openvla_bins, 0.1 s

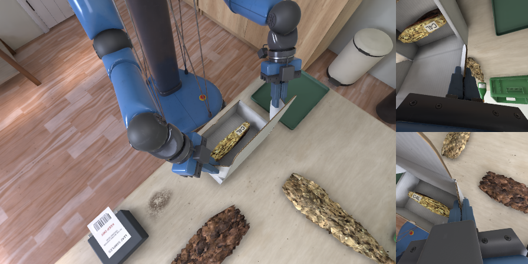R 40 94 536, 61 42 67, -19 90 -39, 6. L 242 -90 610, 14 85 50, 98 -18 3, 7. Base. Camera 1440, -2 -39 -92

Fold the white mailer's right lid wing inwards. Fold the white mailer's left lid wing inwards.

129 126 129 128 134 141 11 126 128 128 127 122 115 19 128 128 128
